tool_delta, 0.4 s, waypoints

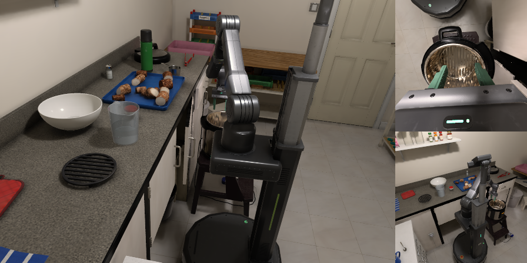R 187 781 1653, 2 100 -7, -99 3 15, 60. Base. Camera 1640, 3 50 86, 100 -6 0

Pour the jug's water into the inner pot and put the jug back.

R581537434500503489500 B500500500
